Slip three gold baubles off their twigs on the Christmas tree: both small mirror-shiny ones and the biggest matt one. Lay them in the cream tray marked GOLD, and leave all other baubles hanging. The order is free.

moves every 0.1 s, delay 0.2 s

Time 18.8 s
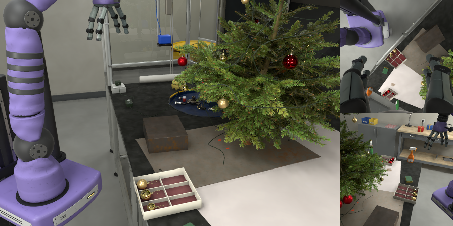C524 R450544520500600500549500587126t518426647i518574647m482574647r482426647e404525466

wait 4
R504502501505504498500t500502500i500498500m500498500r500502500
R500500500500500500500t500508500i500492500m500492500r500508500
Rt500512500i500488500m500488500r500512500
Rt500511500i500489500m500489500r500511500
Rt500508499i500489499m500489499r500511499
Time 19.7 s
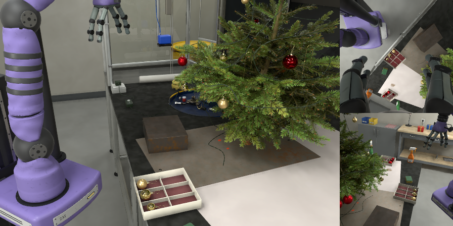C524 R450544520501600501550498586126t518429647i518571647m482571647r482429647e403525465

Rt500506500i500489500m500489500r500511500
Rt500505500i500489500m500489500r500511500
Rt500506500i500488500m500488500r500512500
Rt500507500i500489500m500489500r500511500
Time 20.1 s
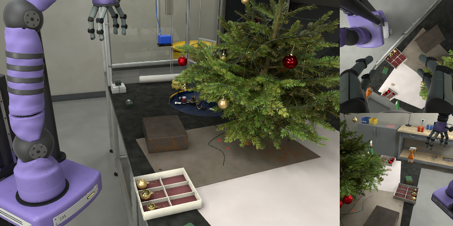C524 R450544520500600500549500587098t518442646i518556647m482556647r482444647e404525466

Rt500508500i500489500m500489500r500511500
Rt500509500i500488500m500488500r500512500
Rt500509500i500488500m500488500r500512500
Rt500509500i500488500m500488500r500512500
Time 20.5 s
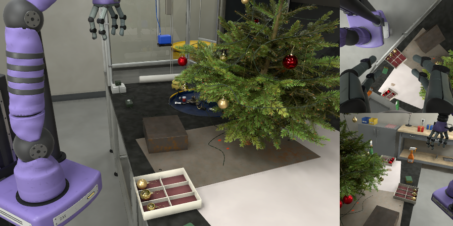C524 R450544520500600500549500587077t518449647i518543647m482543647r482457647e404525466

Rt500508500i500495500m500495500r500505500
Rt500511500i500495500m500495500r500505500
Rt500512500
Rt500504499i500492498m500492498r500508498
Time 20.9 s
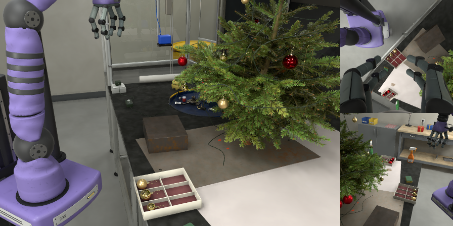C524 R450544520500600500549500587053t518462647i518530647m482530647r482470647e404525466

Rt500512496i500478493m500478493r500522493
R502502501t500501500i500499500m500499500r500501500
R505507502499502501500t500510499i500491498m500491498r500509498
R510512503501505502500t500498502i500512503m500512503r500488503
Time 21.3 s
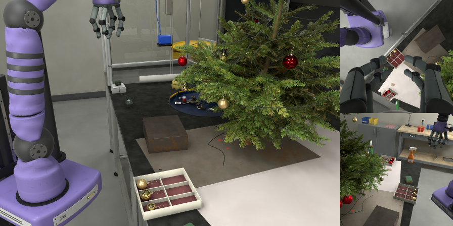C524 R450544520500600500549500587028t518473645i518517644m482517644r482483644e404525466

R514516506506508500500i500508502m500508502r500492502
R516517508512513497500
R517516510518518494500
R518514512523522493500
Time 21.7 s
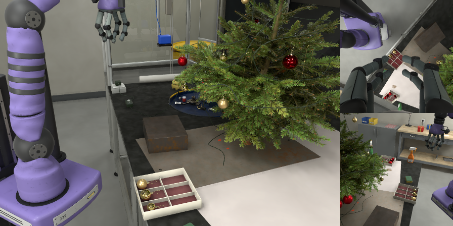C524 R455550523500600506557496582035t518474646i518525646m482525646r482475646e403525464

R519513514526524493500
R520512515526524494500
R521511516527524495500
R522510517527524496500
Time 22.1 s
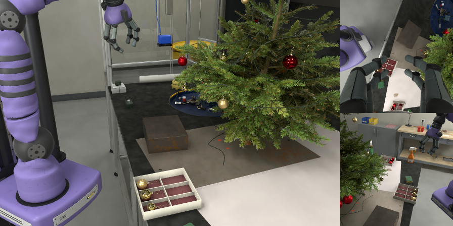C524 R463557529516592536578466552038t518473646i518527647m482527647r482473647e390525457

R522509517527524498500
R523509517527524499500
R524509516526523499500
R525508514525523499500
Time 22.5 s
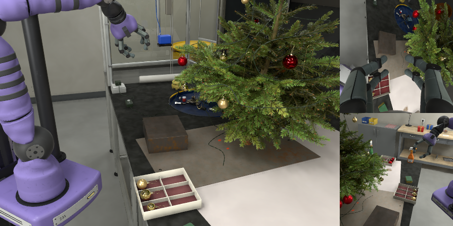C524 R472560536534574558587452511038t518473646i518527647m482527647r482473647e384526454

R525507513525522500500
R525506512525522500500
R524506511524522500500
R524507507523523500500
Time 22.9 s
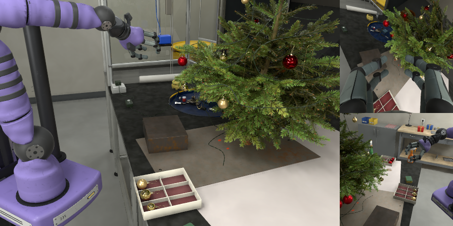C524 R485564543556550566582457463038t518473646i518527647m482527647r482473647e382526453

R524507504523523500500
R524506502522522500500
R523506500520521499500
R518505498516518498500
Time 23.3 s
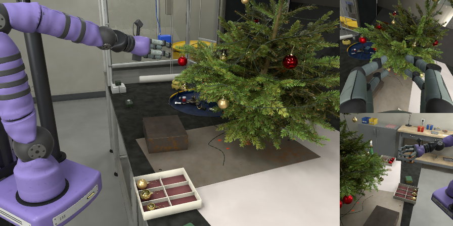C524 R498566545580526555560482422038t518473646i518527647m482527647r482473647e393525456

R512503497511513498500
R508502496506508499500
R505501496
R502499498
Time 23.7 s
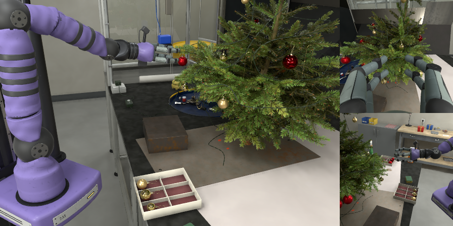C524 R505568544591515539539499408038t518473646i518527647m482527647r482473647e399525462

hold
hold
R500500500
hold
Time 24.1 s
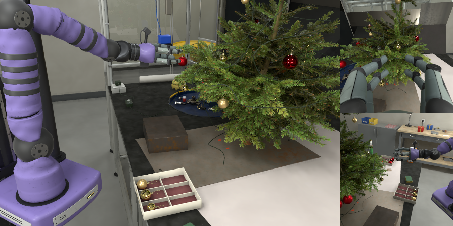C524 R506568543592514538538500408038t518473646i518527647m482527647r482473647e399525462

R505499501
R514498505500501501500
R525496510500502501500
R535495514500502501500
R540497514500502502500
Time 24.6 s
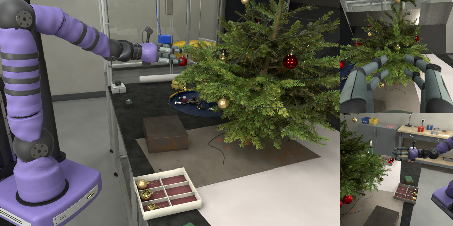C524 R511567545592515537537500407038t518473646i518527647m482527647r482473647e404525466

R539501514
R535505513499501500500
R533509512
R531512511500500500500
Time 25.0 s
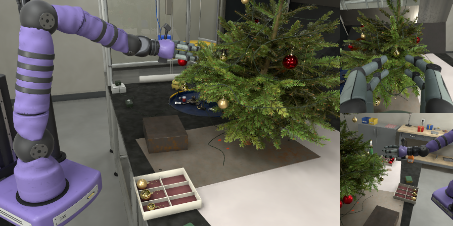C524 R528567551592517534534500406038t518473646i518527647m482527647r482473647e417528475

R530514511
R528514510
R525513509
R521511507
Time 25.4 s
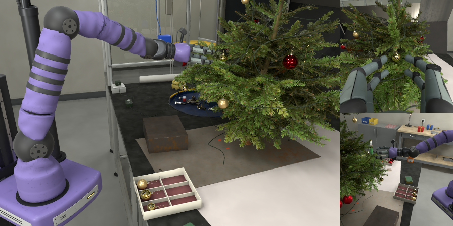C524 R542573556593518533534500406038t518473646i518527647m482527647r482473647e429533482

R518511506
R520512505
R521514506
R511507505r500503500
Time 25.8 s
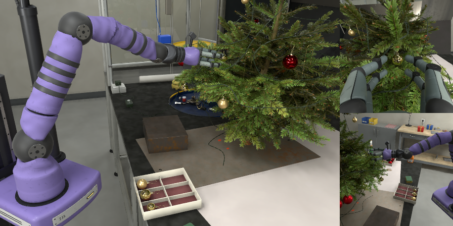C524 R549577559592517534535500406038t518473646i518527647m482527647r482470647e436537485

R503502502m500501500
hold
Rr500501499
hold
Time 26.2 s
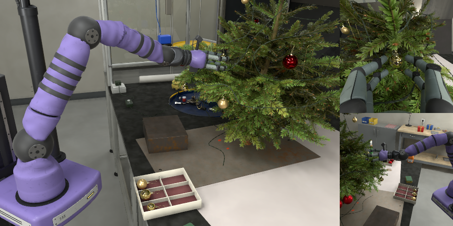C524 R554579560592517534535500406038t518473646i518527647m482527647r482473647e438539487

hold
R499503500t500505500i500494500m500494500r500506500
R498505500t500510500i500489500m500489500r500510500
R498504500t500503499i500494498m500494498r500505499
Rt500507498i500489497m500489497r500512497
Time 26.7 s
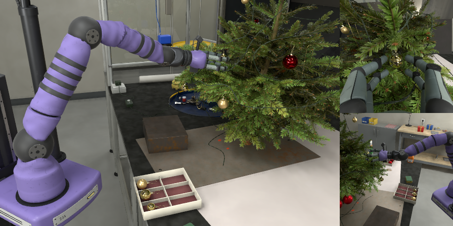C524 R554579560592517534535500406037t518474646i518526647m482527647r482474646e438539487

Rt500510496i500484494m500486495r500516495
Ri500485496
Ri500486496m500492498
Rm500498500
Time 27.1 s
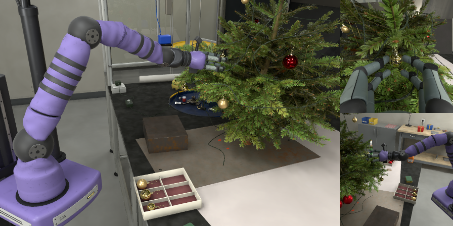C524 R553580560592517534535500406024t518479646i518520646m482512643r482481646e438539486

R501501499
R497497497
R491493495499501501500
R482492493499499501500
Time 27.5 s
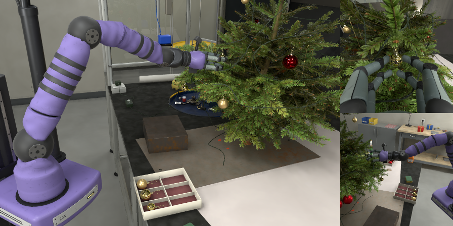C524 R553580561592517535535500406024t518479646i518520646m482507643r482483645e438539486

R475493491500496501500t500510497r500504498
R475498490500495502500m500501500r500498501
R475499489499495502500t500508498i500489497m500504501r500494502
R471497488498495503500t500509498i500488496m500502501r500497501
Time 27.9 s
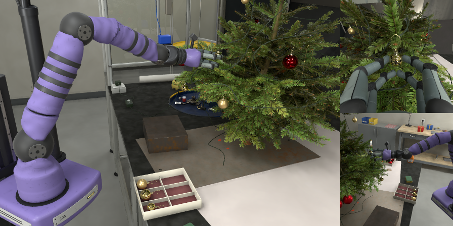C524 R546577557591518538539500408024t518479646i518520646m482508643r482491643e431533480

R467494487498495504500t500508498i500489497m500503501
R460489484498494504500t500506498i500491497m500503501
R453487481497493505500t500507498i500490497m500501500r500502499
R450486479496492506500t500506498i500491497m500502500r500501500
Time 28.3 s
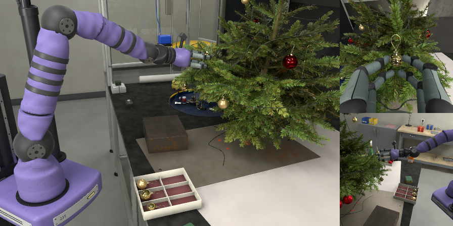C524 R532575552587523544546500411025t518479647i518520646m482510644r482487644e418528471

R450486478496492507500t500507498i500490497m500499500r500502500
R451488477496493507500t500508497i500488496m500498499r500502499
R454493476495493508500t500510497i500486496m500496499r500504499
R467511473492496510500i500486495m500496498r500504498e454504503
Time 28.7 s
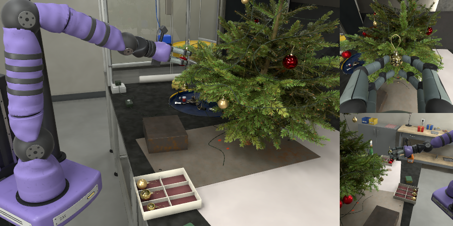C524 R512570544580532552555500416025t518479647i518520646m482512644r482488644e401525462

R482530469490499513500m500497499
R495541468490501515500
R501545468490502515500
R504546469489503515500
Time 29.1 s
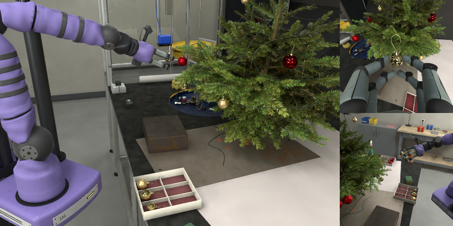C524 R497575532571548552560500420024t518479646i518520646m482508642r482492642e382526461

R504546469489503515500
R504546468490503514500
R504546469491503514500t500509497i500487496m500501501r500499501
R504546470491503515500t500510496i500486495m500499500r500501500
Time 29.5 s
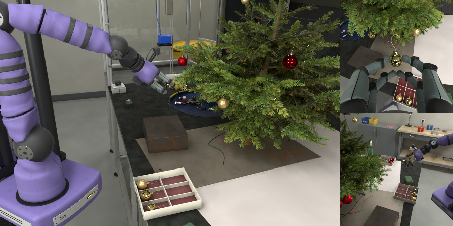C524 R498599516557572539556500417024t518479647i518520646m482507642r482492642e390525465

R504546469490503515500
R504546469490503515500t500509497i500487496m500501500r500499500
R504546469491503515500t500510497i500486496m500500499r500501500
R504546469491503514500i500486495
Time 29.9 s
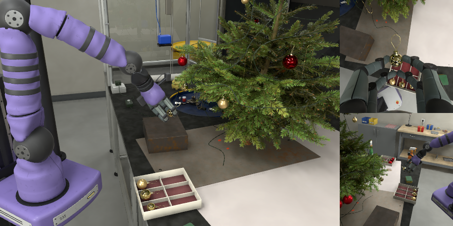C524 R499617504543586527553500415024t518480646i518520646m482507643r482492643e402525463

R504546470491503514500t500509497i500487495m500501500r500499500
R504546470491503515500t500510497i500486495m500500501r500500499
R505547470491503515500
R505547474492505515500t500509497i500487496m500500501r500499500
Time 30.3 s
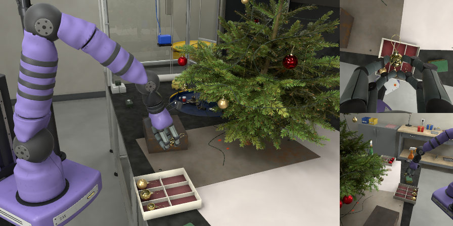C524 R500638490523596513549500413024t518480646i518520646m482508642r482492643e424528457

R507546480493508515500t500510496i500486495m500499499r500500501
R508543488493510514500t500509497i500488496m500501500r500498501
R509540495494511513500t500506498i500492497m500505501r500495502
R507530499496510510500i500491497m500504501r500496501
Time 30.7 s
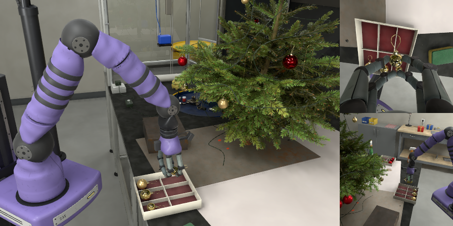C524 R502659478500600501542501409024t518480646i518520646m482508643r482492642e447539455

R505520500498508506500t500504499i500493498m500506502r500495502
R503510501499504502500
hold
R500500501500500500500
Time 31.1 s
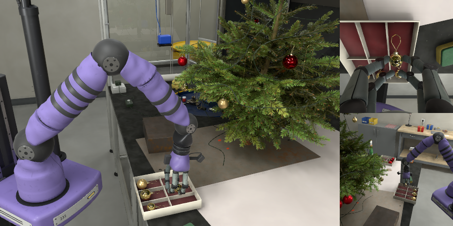C524 R505673477484599496528501404025t518479646i518520646m482512644r482488644e462550458

R499499500
hold
hold
R499506501
R499513502
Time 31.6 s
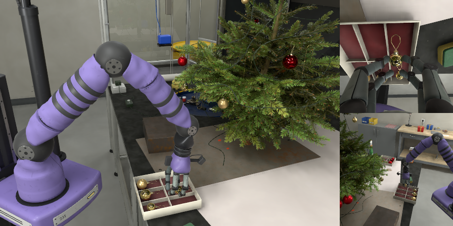C524 R505674477483599496527500404025t518479647i518520646m482514645r482486645e463551458

R500515502
R500512502
R499506501
hold
